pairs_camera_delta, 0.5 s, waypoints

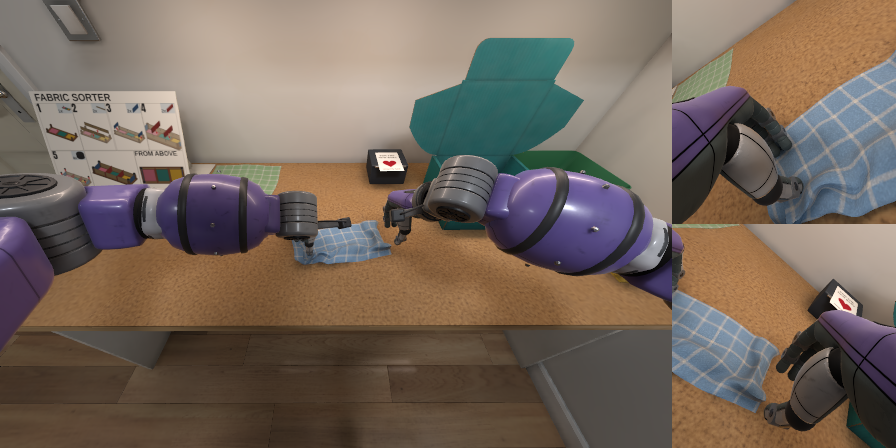R 131 16 506, -1 69 73, -17 -72 67, 36, tips 15 22 124, 21 73 125, 4 72 125, -13 73 122. L -71 51 573, 0 71 71, 22 69 -69, 32, tips 15 -24 124, 21 -71 125, 4 -71 125, -12 -71 122. Base. Head 0 46. Camera 462, 0 -70 -72

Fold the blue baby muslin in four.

R: position x=+0 y=+0 z=+0 grip=-1 thumb thumb_x=+0 thumb_y=+0 thumb_z=+0 index index_x=+0 index_y=+0 index_z=+0 middle middle_x=+0 middle_y=+0 middle_z=+0 ring ring_x=+0 ring_y=+0 ring_z=+0 | L: position x=+1 y=+6 z=-4 rotation rx=-0.1 ry=+0.1 rz=-0.1 grip=+23 thumb thumb_x=+0 thumb_y=+9 thumb_z=+0 index index_x=+0 index_y=-16 index_z=+0 middle middle_x=+0 middle_y=-14 middle_z=+1 ring ring_x=+0 ring_y=-9 ring_z=+0 | base forward=+0 left=+0 turn_left=+0.0 | head pan=+0.0 tilt=+0.1
